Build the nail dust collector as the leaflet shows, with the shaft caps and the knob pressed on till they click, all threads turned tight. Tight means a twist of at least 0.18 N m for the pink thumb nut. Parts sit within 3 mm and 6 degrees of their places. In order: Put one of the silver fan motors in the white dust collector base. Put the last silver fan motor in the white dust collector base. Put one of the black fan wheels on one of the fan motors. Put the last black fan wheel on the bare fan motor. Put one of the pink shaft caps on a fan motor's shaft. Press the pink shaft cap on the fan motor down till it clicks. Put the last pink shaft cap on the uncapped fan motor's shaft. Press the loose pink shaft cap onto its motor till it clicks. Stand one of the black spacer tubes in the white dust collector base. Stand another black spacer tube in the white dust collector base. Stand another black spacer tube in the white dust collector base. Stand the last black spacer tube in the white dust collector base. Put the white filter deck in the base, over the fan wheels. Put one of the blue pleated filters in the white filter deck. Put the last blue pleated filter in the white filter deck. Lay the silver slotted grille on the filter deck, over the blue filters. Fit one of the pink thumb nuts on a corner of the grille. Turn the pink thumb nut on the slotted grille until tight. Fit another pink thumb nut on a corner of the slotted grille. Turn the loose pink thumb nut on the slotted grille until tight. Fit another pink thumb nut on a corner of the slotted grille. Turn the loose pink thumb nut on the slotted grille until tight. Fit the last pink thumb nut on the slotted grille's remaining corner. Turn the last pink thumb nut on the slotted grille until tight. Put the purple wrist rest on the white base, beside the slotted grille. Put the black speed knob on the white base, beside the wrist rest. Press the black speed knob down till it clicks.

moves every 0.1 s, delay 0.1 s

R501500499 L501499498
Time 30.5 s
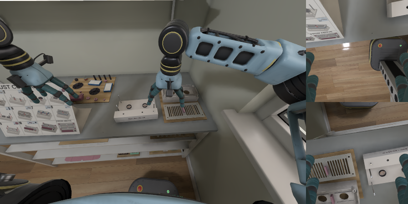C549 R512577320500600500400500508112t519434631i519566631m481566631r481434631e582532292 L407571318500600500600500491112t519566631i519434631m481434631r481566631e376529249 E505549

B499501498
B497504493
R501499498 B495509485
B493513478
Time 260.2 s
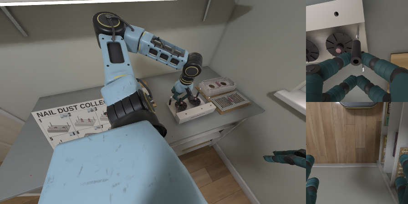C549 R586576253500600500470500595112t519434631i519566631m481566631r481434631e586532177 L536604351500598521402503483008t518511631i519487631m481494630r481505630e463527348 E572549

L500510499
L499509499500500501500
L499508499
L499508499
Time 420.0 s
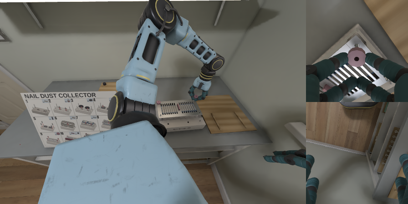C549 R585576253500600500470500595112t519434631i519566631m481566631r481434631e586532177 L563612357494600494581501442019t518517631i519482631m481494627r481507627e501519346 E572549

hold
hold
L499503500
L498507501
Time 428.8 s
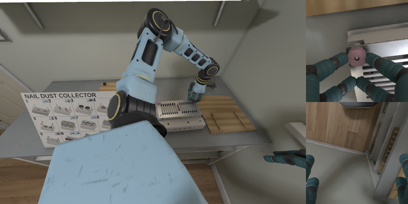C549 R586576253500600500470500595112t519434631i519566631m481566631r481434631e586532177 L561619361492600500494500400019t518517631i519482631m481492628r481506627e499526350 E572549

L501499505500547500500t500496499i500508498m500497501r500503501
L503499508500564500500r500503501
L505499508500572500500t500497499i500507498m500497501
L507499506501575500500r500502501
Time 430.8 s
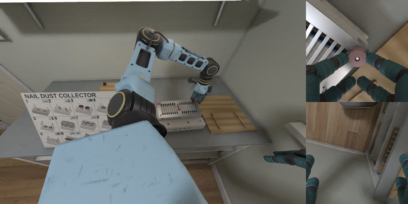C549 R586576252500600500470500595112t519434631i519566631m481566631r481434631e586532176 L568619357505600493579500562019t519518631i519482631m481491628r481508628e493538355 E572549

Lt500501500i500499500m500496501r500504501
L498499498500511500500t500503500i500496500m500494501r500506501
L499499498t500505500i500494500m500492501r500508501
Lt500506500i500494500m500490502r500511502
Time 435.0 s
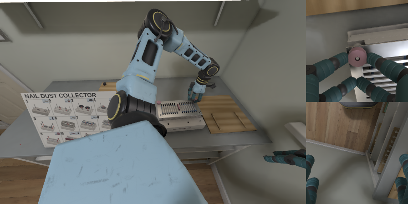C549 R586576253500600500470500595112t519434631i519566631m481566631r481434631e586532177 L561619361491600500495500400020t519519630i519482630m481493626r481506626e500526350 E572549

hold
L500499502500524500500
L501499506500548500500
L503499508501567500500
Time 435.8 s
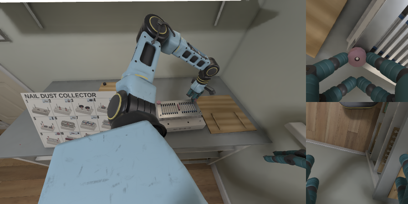C549 R586576253500600500470500595112t519434631i519566631m481566631r481434631e586532177 L563619365495600507416500446020t519518630i519482630m481493627r481506627e498529352 E572549

L510499501500576500500
L510499498500576500500
L510499495500576500500t500491497i500515495r500498499
L509499493500576500500
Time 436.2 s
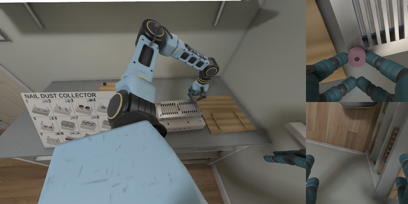C549 R586576253500600500470500595112t519434631i519566631m481566631r481434631e586532177 L567619365502600508404500530020t519518630i519482630m481493627r481506627e496532353 E572549

L507499491500576499500m500502500
L506499490500576499500
L503499488501576500500r500499500
L501499488501576500500t499492498
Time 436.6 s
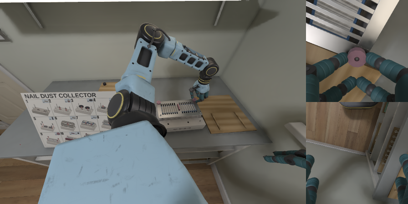C549 R586576253500600500470500595112t519434631i519566631m481566631r481434631e586532177 L570619363508600503461501592020t519518630i519482631m481493627r481506627e494535354 E572549

L499499487500576500500i500514495m500501499
L496499488500576500500t499493498
L494499489500576500500i500512496m500499500r500500499
L492499490500576500500i500511496r500501500
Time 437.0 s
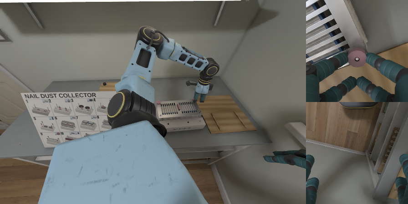C549 R586576253500600500470500595112t519434631i519566631m481566631r481434631e586532177 L570619359508600496545500589020t518518631i519482631m481492627r481507627e494537355 E572549

L491499492500572500500t500495498i500508497
L493499494500552500500t500498499i500503499r500500501
L495499497500529500500t500501500i500499500r500501500
Lt500503500i500497500m500497500r500503500
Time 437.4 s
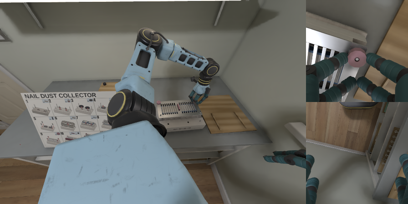C549 R586576253500600500470500595112t519434631i519566631m481566631r481434631e586532177 L567619357503600492593500536021t518519631i519481631m481492627r481508627e493539355 E572549

Lt500505500i500495500m500495500r500505500
Lt500506500i500494500m500489502r500511502
Lt500503500i500497500m500489503r500512503
Lm500490503r500511503
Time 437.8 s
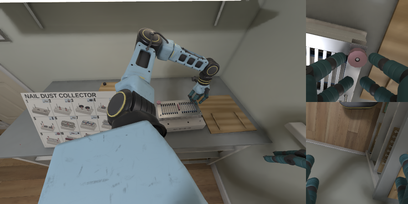C549 R586576253500600500470500595112t519434631i519566631m481566631r481434631e586532177 L567619357503600492595500531031t518524631i519476631m481486628r481514628e493539355 E572549

Lm500493502
Lr500504501
Lm500497501
hold
Lr500501500
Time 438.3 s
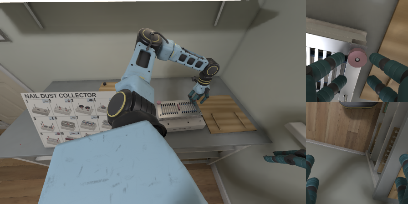C549 R586576253500600500470500595112t519434631i519566631m481566631r481434631e586532177 L567619357503600492595500531032t518524631i519476631m481476631r481523631e493539355 E572549

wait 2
L503499500500476499500
L506499502500452499500
L507499505500433500500
L507498507500427500500
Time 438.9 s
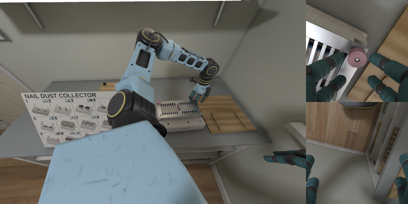C549 R586576253500600500470500595112t519434631i519566631m481566631r481434631e586532177 L568619357505600493581500559032t518524631i519476631m481476631r481523631e493539355 E572549

L505499508500425500500
L503498509500424499500
L500498509500424499500
L497499510500424500500
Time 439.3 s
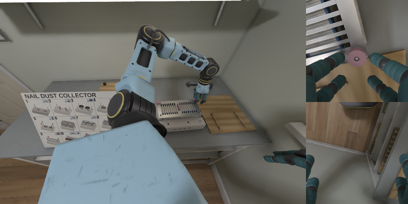C549 R586576253500600500470500595112t519434631i519566631m481566631r481434631e586532177 L570619361509600500497500600032t518524631i519476631m481476631r481524631e494536354 E572549

L495499509500424500500
L494499508500424500500
L492499507500424500500
L490499505500424500500
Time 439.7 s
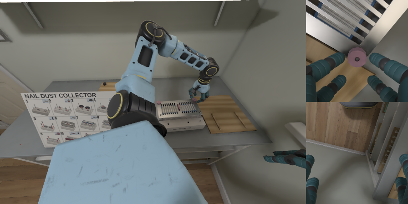C549 R586576253500600500470500595112t519434631i519566631m481566631r481434631e586532177 L568619364505600506422500563032t518524631i519476631m481476631r481524631e496533353 E572549

L489498503500424500500
L488498500500424500500
L487499498500424500500
L488499495500424500500
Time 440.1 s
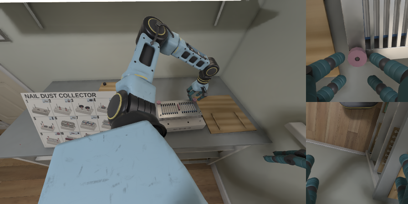C549 R586576253500600500470500595112t519434631i519566631m481566631r481434631e586532177 L565619365500600508400500492032t518524631i519476631m481476631r481524631e497531353 E572549

L489499493501424500500
L491499491500424500500
L493499489500424500500
L495498489500428500500t500496500i500504500m500505500r500496500
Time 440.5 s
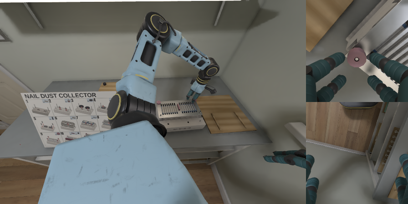C549 R586576253500600500470500595112t519434631i519566631m481566631r481434631e586532177 L562619363494600505442500418032t518524631i519476631m481476631r481524631e498528351 E572549

L497498491500448500500
L498499495500471500500t500496500i500504500m500505500
Lt500496500i500504500m500504500r500496500
Lt500498500i500502500m500501500r500499500
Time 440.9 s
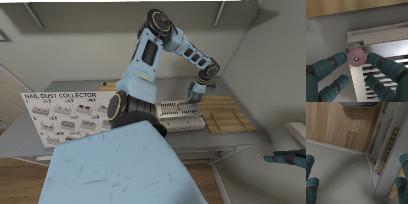C549 R586576253500600500470500595112t519434631i519566631m481566631r481434631e586532177 L561619361492600500494500400025t518520631i519479631m481481631r481520631e499526350 E572549

Lt500497499i500505499m500506498r500495499
Lt500493498i500511496m500511496r500490497
Lt500490496i500516494m500516494r500485494
Lt500491497m500512495r500488495
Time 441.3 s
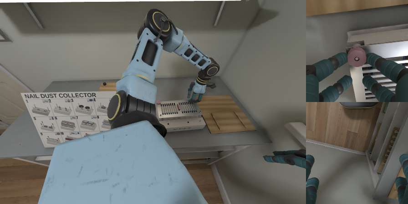C549 R586576253500600500470500595112t519434631i519566631m481566631r481434631e586532177 L561619361492600500496500400021t518518630i519481631m481488629r481514629e499526350 E572549

Lt500490497i500516495m500509497r500491497
hold
Lm500504499
hold
Lt500491497i500514495m500503499r500497499
Lt500492497i500513495m500502499r500499499
L499499500500513500500t500493498i500511496m500500499r500501500
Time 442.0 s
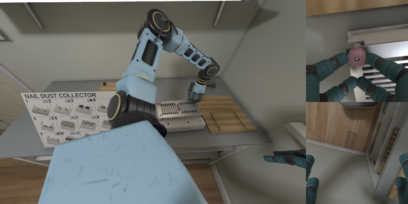C549 R586576253500600500470500595112t519434631i519566631m481566631r481434631e586532177 L561619361492600500496500400020t518518630i519482631m481494627r481507627e499526350 E572549

L500499504500536500500t500494498m500499500
L502499507500557500500
L504499508501570500500t500493498i500512496m500501500r500499500
L506499507501574500500i500513495m500503499r500497499
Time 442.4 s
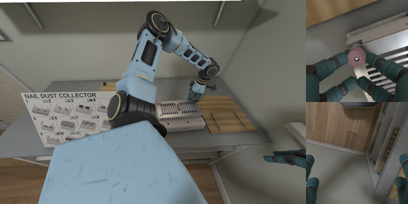C549 R586576253500600500470500595112t519434631i519566631m481566631r481434631e586532177 L562619363493600503456500410020t518518630i519482631m481493627r481508628e498528351 E572549

L508499506501576500500t500492497i500514495
L509499504500576500500
L510499501500576500500t500492498i500513496
L511499499500576500500
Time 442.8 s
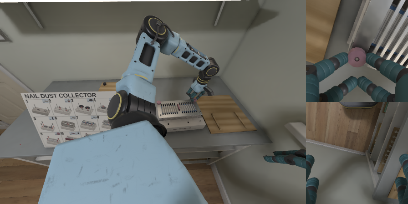C549 R586576253500600500470500595112t519434631i519566631m481566631r481434631e586532177 L564619365497600508406500465020t518518630i519482631m481494627r481508627e497531352 E572549

L511499496501576500500
L510499494501576500500t500493498i500512496m500501500r500499500
L508499492501576500500i500510497m500500501r500501500
L507499490500576500500t500494498i500509497m500499500
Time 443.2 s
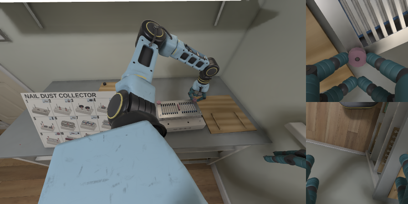C549 R586576252500600500470500595112t519434631i519566631m481566631r481434631e586532176 L568619365504600507413500549020t518518631i519482631m481494627r481508628e495533354 E572549

L505499489500576500500i500508497m500498500r500502500
L503499488500577500500r500502501
L500499487500577499500r500501500
L498499487500576499500t500493498i500510497m500501500r500498500
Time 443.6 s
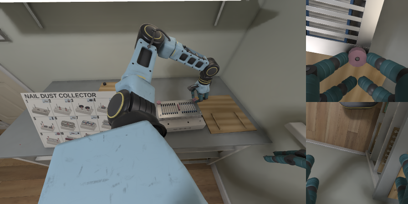C549 R586576252500600500470500595112t519434631i519566631m481566631r481434631e586532176 L570619361508600501493500600020t518519631i519482631m481492628r481510628e494537355 E572549

L495499488500576500500t500491497i500512496m500504499r500496499
L493499489500576500500i500513496
L491499490500576500500r500497499
L492499493500563500500t500496499i500506498m500501500r500499500
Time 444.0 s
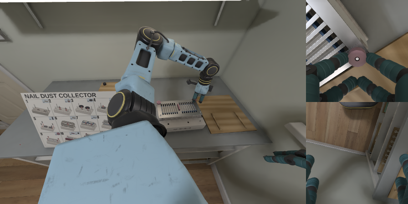C549 R586576252500600500470500595112t519434631i519566631m481566631r481434631e586532176 L569619358507600495563500577020t519518631i519482631m481494627r481508628e493538355 E572549

L494499495500540500500t500501500i500499500m500499500r500501500
Lt500502500i500498500m500497500r500503500
Lt500504500i500496500m500495500r500505500
L499499499500502500500t500506500i500495500m500489501r500510501
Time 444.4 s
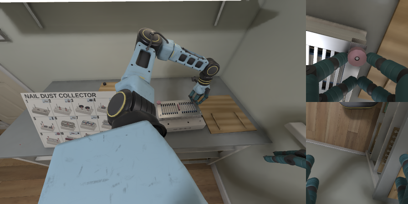C549 R586576252500600500470500595112t519434631i519566631m481566631r481434631e586532176 L567619356503600492595500532023t519520631i519480631m481493628r481509628e493539355 E572549

L499499499i500495500m500488502r500511502
Lt500502500i500498500m500488503r500510503
Lr500507502
Lm500495502r500505501
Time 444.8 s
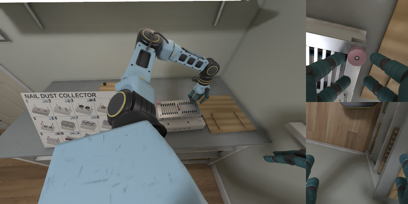C549 R586576253500600500470500595112t519434631i519566631m481566631r481434631e586532177 L567619356503600492595500530033t519525631i519476631m481482629r481519630e493539355 E572549

Lt500499500m500497501
hold
hold
L502499500500477500500
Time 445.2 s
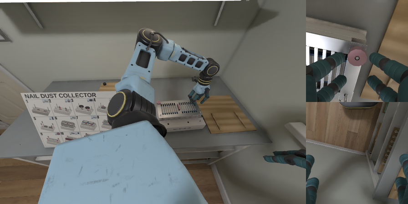C549 R586576253500600500470500595112t519434631i519566631m481566631r481434631e586532177 L567619356503600492595500531032t519524631i519476631m481477631r481523631e493539355 E572549

L505499503500454500500
L507499505500437500500
L507499507500431499500
L505499508500430500500
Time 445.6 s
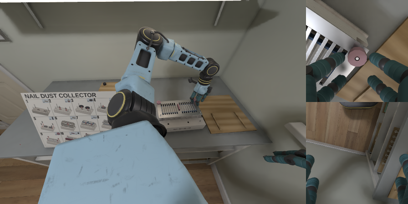C549 R586576253500600500470500595112t519434631i519566631m481566631r481434631e586532177 L569619358506600494569500572032t519524631i519476631m481477631r481524631e493538355 E572549

L503499508500429500500
L501499509500429500500
L498499509500429500500
L496498509501429500500
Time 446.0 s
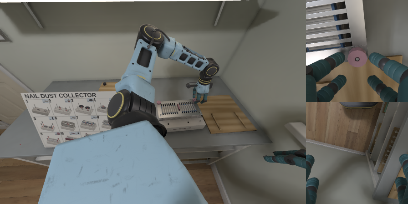C549 R586576253500600500470500595112t519434631i519566631m481566631r481434631e586532177 L570619361509600500496500600032t519524631i519476631m481477631r481524631e494536355 E572549

L494499508501429500500
L493499507500428500500e504495498
L491499506500428499500
L490499504500428500500
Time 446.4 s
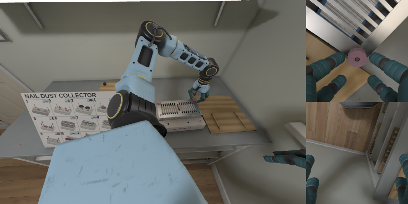C549 R586576253500600500470500595112t519434631i519566631m481566631r481434631e586532177 L569619364506600506424500565032t519524631i519476631m481476631r481524631e495533354 E572549

L489499502500429500500
L489499500500429500500
L489499498500429500500
L489499496500429500500
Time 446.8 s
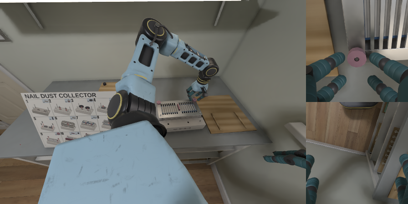C549 R586576253500600500470500595112t519434631i519566631m481566631r481434631e586532177 L565619365499600508402500479032t519524631i519476631m481476631r481524631e496531353 E572549

L490499494500429500500
L491499492500429500500
L492498491500429500500
L494498489500429500500e508491495
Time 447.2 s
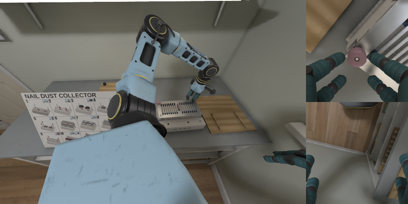C549 R586576253500600500470500595112t519434631i519566631m481566631r481434631e586532177 L562619364494600505439500420032t519524631i519476631m481476631r481524631e497530352 E572549

L496499489500432500500t500495500i500506500m500506500r500495500
L498499491500451500500t500488500i500512500m500512500r500489500
L499499495500473500500i500512500m500512500
Lt500495500i500505500m500502500r500495500
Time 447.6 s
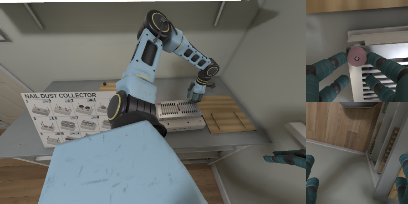C549 R586576253500600500470500595112t519434631i519566631m481566631r481434631e586532177 L561619361492600500504500400021t519518631i519481632m481483631r481518631e499527351 E572549

Lt500492496i500515493m500511494r500489495
Lt500482490i500530483m500524485r500477486
Lt500475486i500538475m500533478r500469479
Lm500525483r500476484
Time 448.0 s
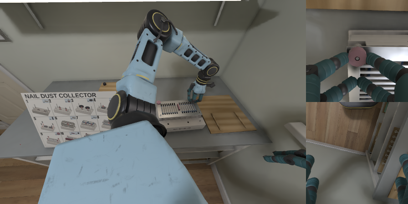C549 R586576253500600500470500595112t519434631i519566631m481566631r481434631e586532177 L561619361492600499509500400018t519518630i519483631m481495626r481506626e499527350 E572549

Lt500473487i500538477m500525484r500476485
Lm500524484
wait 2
L499498502500523500500
L500498506500545500500
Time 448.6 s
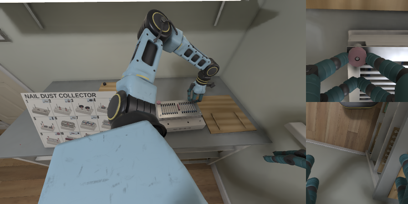C549 R585576253500600500470500595112t519434631i519566631m481566631r481434631e586532177 L561620361492600499508500400017t519517630i519483631m481496626r481506626e499527351 E572549

L502498508500563500500
L503498508500569500500
L505498508501571500500
L507499506500572500500i500539475
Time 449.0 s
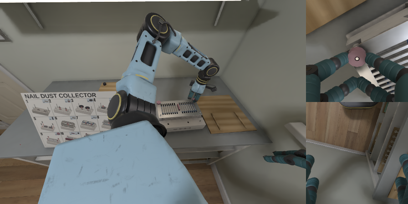C549 R586576253500600500470500595112t519434631i519566631m481566631r481434631e586532177 L561619363493600504452500413017t519517630i519483631m481496626r481506626e498529352 E572549

L508499504500572500500
L509499502500572500500
L510498500500572500500
L510498498500572500500
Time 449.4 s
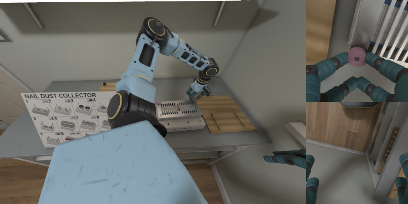C549 R586576252500600500470500595112t519434631i519566631m481566631r481434631e586532176 L565620365499600508401500486017t519516630i519483631m481496626r481506626e496532353 E572549

L509498496500572500500
L508499493500572500500
L507499491500572500500
L505499490500572500500
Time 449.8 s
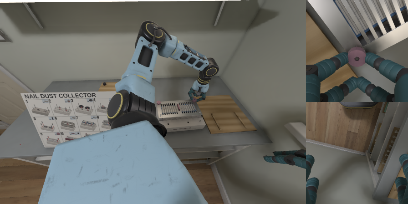C549 R585576252500600500470500595112t519434631i519566631m481566631r481434631e586532176 L568620364505600507422500563017t519516630i519483631m481496626r481506626e495535354 E572549

L503499489500572500500
L501499488500572500500
L499499488500572500500
L497499488500572500500
